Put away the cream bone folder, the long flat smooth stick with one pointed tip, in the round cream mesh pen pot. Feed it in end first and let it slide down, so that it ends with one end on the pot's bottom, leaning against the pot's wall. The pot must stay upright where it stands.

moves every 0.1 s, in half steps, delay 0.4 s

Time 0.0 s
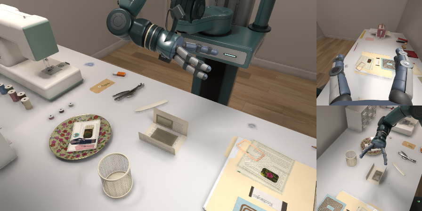C541 R528561357590522462463490408106t500437622i510562623m490562623e503508411

R500498502
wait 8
R500502506t500501500i500499500m500499500
R495514518500496508500t500509500i500491500m500491500
R488528533499492516500t500512500i500488500m500488500
R481542549499490524500t500511500i500489500m500489500
R475554561502486530500t500509499i500490499m500490499
R474560568502484532500t500507499i500490497m500490497
R476562567500484532500t500506499i500489494m500489494
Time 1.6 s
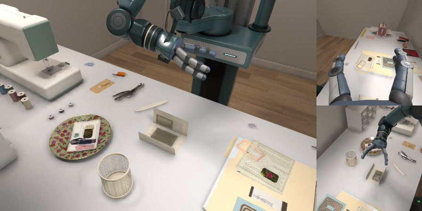C541 R527563359589525463465489407102t500441623i510557624m490557624e502508412

R477562563500484534500t500506498i500487488m500487488
R477560561502484534500t500507496i500488488m500488488
R477560561502484534500t500507493i500489491m500489491
R479560559500484534500t500508490i500491496m500491496
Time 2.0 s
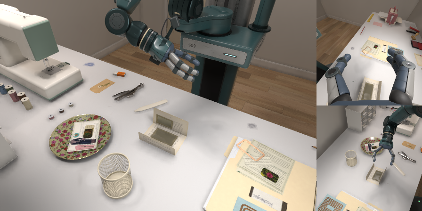C541 R522576372585544472477483404076t500453622i510543622m490543622e500508416

R479560557500484534500t500511490i500497499m500497499
R481560555502484532500t500509493i500496500m500496500
R483560553502486532500t500507496
R483558551502486534500t500505499
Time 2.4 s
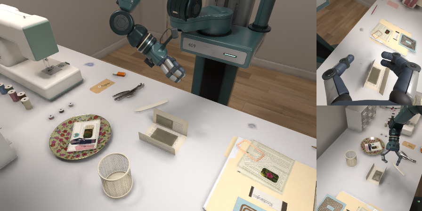C541 R517590385574564482493480402053t500461617i510529610m490529610e499507420

R485556549502484534500t500496504i500498499m500498499
R486556545500484534500t500503500i500499500m500499500
R486556539500486534500
R488554537500486534500e502516492
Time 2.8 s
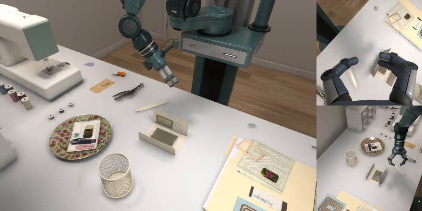C541 R512605398556582490511481402037t500472608i510524610m490524610e498507422

R490552533502484534500e510524495
R492550531502484534500e520530499
R493550524500486532500
R497548522500486532500
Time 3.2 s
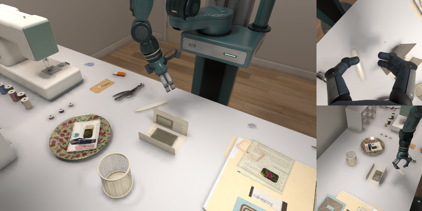C541 R509616406538592495524485404035t500474609i510523609m490523609e497508421

R499540516500486530500
R503532510501488524500
R502528506501492514500
R502524502
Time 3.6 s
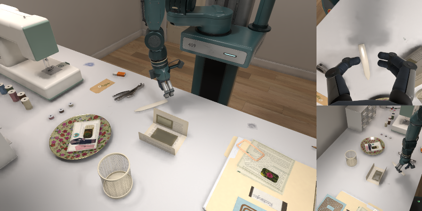C541 R506628412515599499538493408034t500475608i510523609m490523609e501514421

R500514500
R500504500
hold
hold
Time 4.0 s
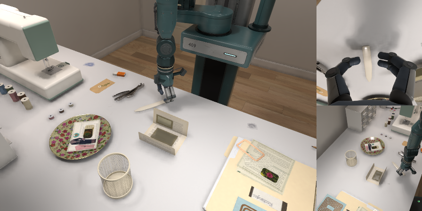C541 R506635414500600500545500411034t500475608i510523609m490523609e508522422

R500502502
R498506502
R496510502
R496510502
R496510502
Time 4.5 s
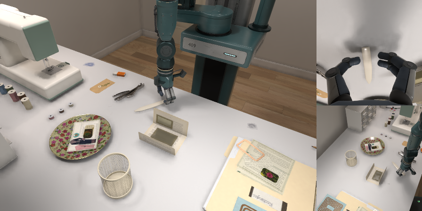C541 R506636414500600500545500411034t500475608i510523609m490523609e508523423

R496510502
R496510502498500502500
R498510502
R500510502
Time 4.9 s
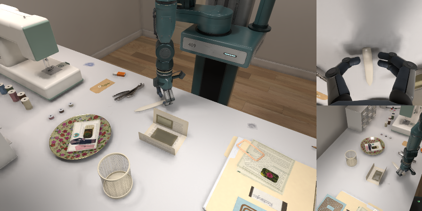C541 R505639415500600500545500411034t500475608i510523609m490523609e507525423

R500510500
R500510500
R500510502
R500498502i500501500m500501500
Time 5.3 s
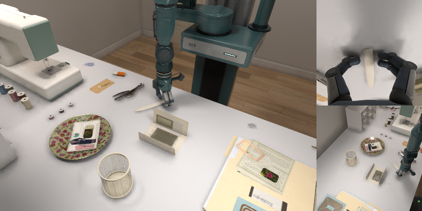C541 R504641415500600499545500411034t500475608i510523609m490523609e507527424

Ri500501501
hold
hold
hold
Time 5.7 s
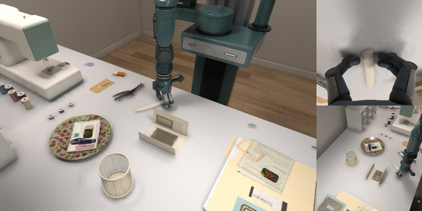C541 R504642415500600499545499411033t500475608i510523609m490523609e507528424

hold
Rt500505500i500495500m500495500
hold
Ri500495500m500495500
Rt500503500i500495500m500495500
Ri500495500m500495500
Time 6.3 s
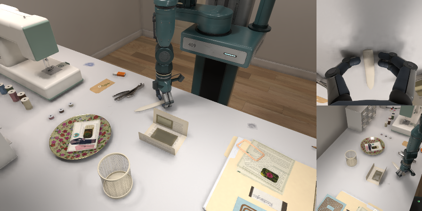C541 R504642415500600499545500411033t500476608i510523609m490523609e507528424

Rt500502500i500495500m500495500
Rt500503500i500495500m500495500
Rt500503500i500495500m500495500
Rt500504500i500495500m500495500
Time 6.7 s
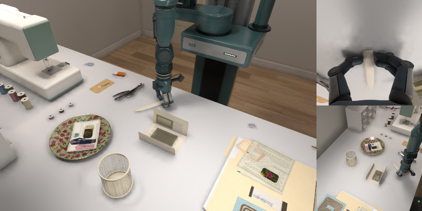C541 R504642415500600499545500411022t500481608i510517609m490517609e507528424

Rt500499500i500495500m500501500
Rt500501499i500499499m500499499
Rt500502498i500499499m500498499
hold
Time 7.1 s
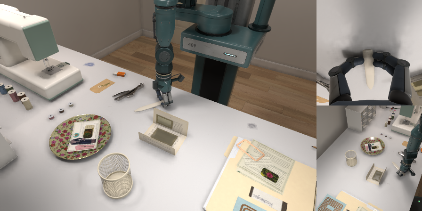C541 R504642415500600499545499411016t500483609i510512609m490513609e507528424

Rt500503499i500498499
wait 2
R500494500
R500486500
R502478500
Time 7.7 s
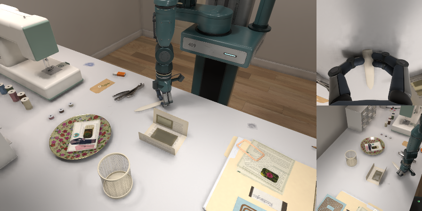C541 R504641415500600499545500411013t500484608i510511609m490512609e507528424

R502470500
R500472502m500497499
R500480502
R500490500
R500496500
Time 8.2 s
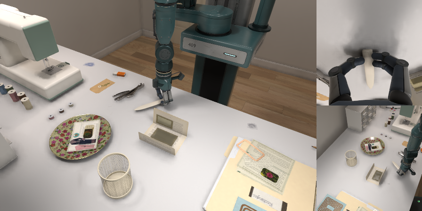C541 R504638415500600499545499411013t500484608i510511609m490512609e508523424

hold
hold
R504490496500504496500
R505478488498510492500
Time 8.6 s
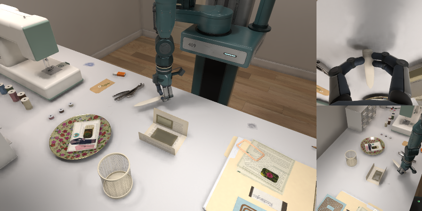C541 R504634415500600499545499411013t500484608i510511609m490512609e507521424

R505468478495516488500
R506458468493520486500
R505448454491526482500
R505444442489528479500
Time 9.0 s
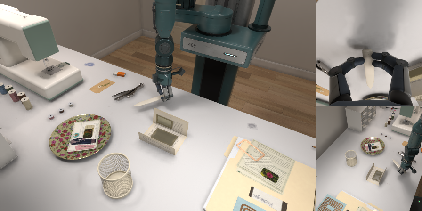C541 R505633414502600499543498410013t500484608i510511609m490512609e507519423

R502442434489530477500e492464498
R498442430491530478500e500470506
R494444426491530478500
R492446424489530479500
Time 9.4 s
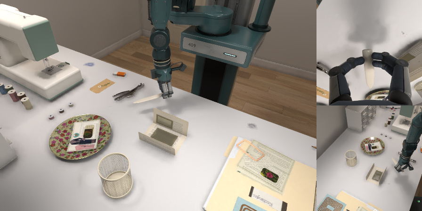C541 R506625407511599493529490405013t500484608i510511609m490512609e505512422

R490446420489530479500
R490448420489530479500
R488450421489530477500
R484452419489530477500
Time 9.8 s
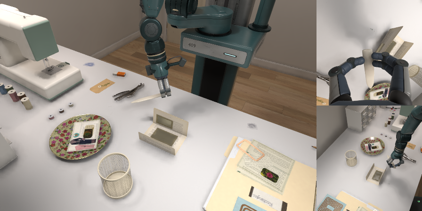C541 R506612392524595482505480402013t500484608i510511609m490512609e504506423

R480454419489530479500
R480456421489530479500
R478460421489530479500
R476462423489530479500
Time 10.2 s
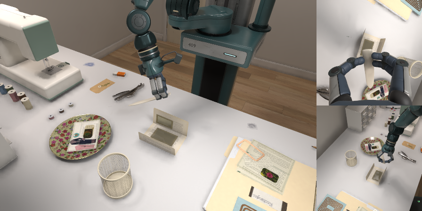C541 R504601374534589468480474406013t500484608i510511609m490512609e503505421

R472464425489532479500
R472466425487532479500
R470470428487530479500
R468474432489530479500
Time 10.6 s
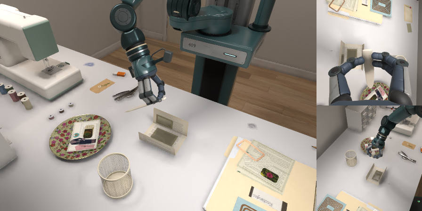C541 R499592355539580454455473415013t500484608i510511609m490512609e501508417

R466478434489530479500
R467482438489530479500
R467486442489530479500
R465490446489532479500
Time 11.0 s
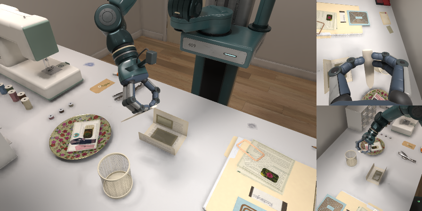C541 R492584337539567437430477432013t500484608i510511609m490512609e498513409

R463496450489532479500t500502500i500499501m500497498
R463502454489530481500
R468506464489526483500
R475508473491522484500
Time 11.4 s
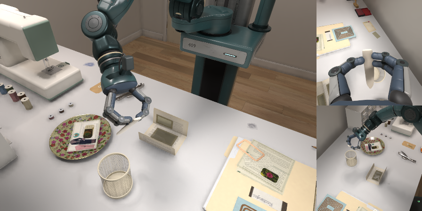C541 R485580324535558426416484448013t500484608i510511609m490512609e496518405

R479508485493518488500
R488506493496512492500
R494504498
R498500500
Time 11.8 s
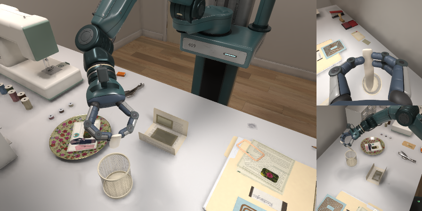C541 R477581313526547415405495469013t500484609i510510610m490511609e493524400

hold
R502498502
hold
hold
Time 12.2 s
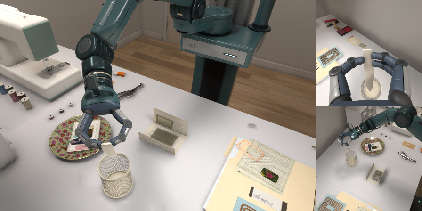C541 R474582311521543412403501478013t500484609i510510610m490511609e492527399

R502496504
hold
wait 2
R500512502498500500500
R500528504496500500500
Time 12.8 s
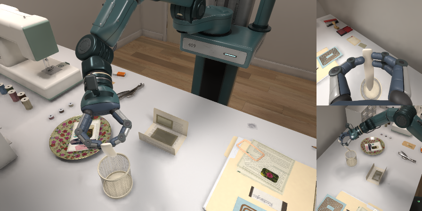C541 R474582311521543412403500477013t500484609i510510610m490511609e493527399

R498544506494500500500
R499552510
R499556512498500500500
R497556512
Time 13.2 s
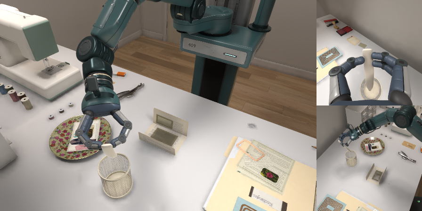C541 R474585311521541411403500477013t500484609i510510610m490511609e492529398

R497556512
R499556512
R499548510
R500536508
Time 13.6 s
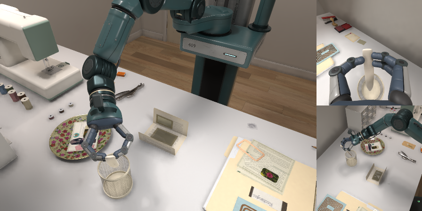C541 R473597313521540410403499477013t500484609i510510610m490511609e489536397

R500526506
R500518506i500499499
R500512504
R500506504
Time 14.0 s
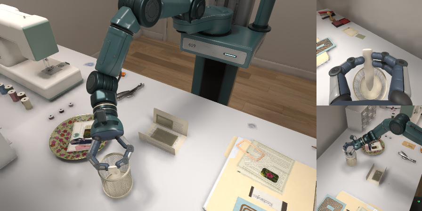C541 R473608314521540411403499477013t500484609i510510610m490511609e487544396

hold
hold
Rt500501499m500499500
Rt500500499i500500501m500500501
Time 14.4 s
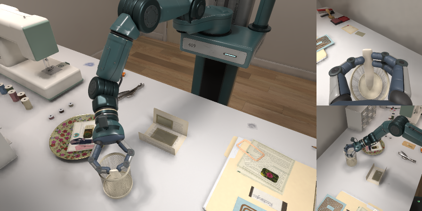C541 R473611315521540410403499477013t500484609i510510609m490511609e487546396

R500500502t500498500i500502500m500502500
Rt500497500i500503500m500503500
Rt500495500i500506499m500505499
Ri500509500m500507500
Rm500506500
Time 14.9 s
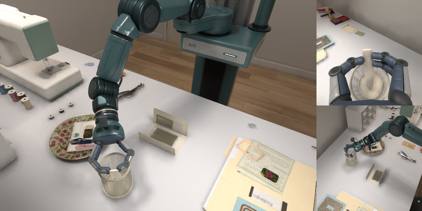C541 R473611315520540411403499477013t500484609i510510609m490511609e487546396

Ri500505500
hold
hold
hold
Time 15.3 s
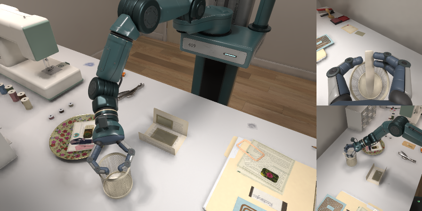C541 R473611315521540411403499477022t500479609i510515609m490516609e487546396

Rt500501500
R500494508t500494500i500506500m500507500
R497486520
R496478528504500502500
R494474530514500505500
R494472532524500507500t500495500i500506500m500505500
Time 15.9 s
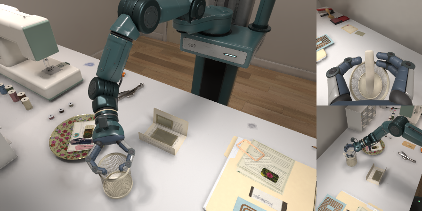C541 R473611315521540411403499477027t500478609i510520609m490520609e487546396

R494468534530500506500t500492504i500509505m500509505
R496464534532500506500m500508505
R496462532532500506500
R496460528534500506500i500502501
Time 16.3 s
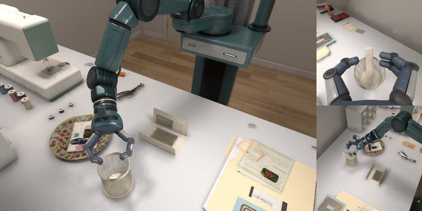C541 R471606321519549415403499478041t500472609i510527609m490527609e487536399

R495456522534500508500
R499454516534500508500
R501452514534500508500
R499454510530500506500
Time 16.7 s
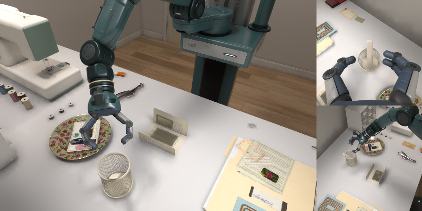C541 R470600328517566427403500477056t500465612i510535614m490535614e490527402

R498462508524500505500
R498476506516500503500
R500490504
hold
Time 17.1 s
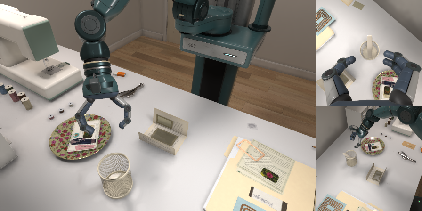C541 R469589331512584448403500477056t500465613i510535614m490535614e497518401

hold
hold
hold
hold
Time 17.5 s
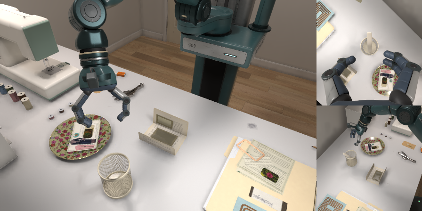C541 R469586332511588454403500477056t500465613i510535614m490535614e499518400

hold
hold
hold
hold
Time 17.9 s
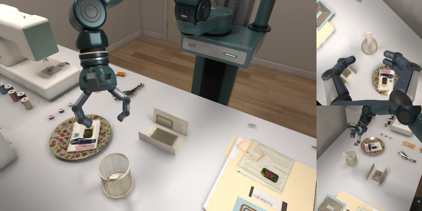C541 R469586332511588454403500477056t500465613i510535614m490535614e499518400

hold
hold
hold
hold
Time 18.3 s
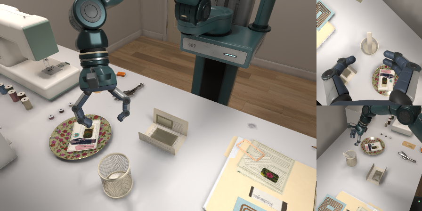C541 R469586332511588454403500477056t500465613i510535614m490535614e498518400

done
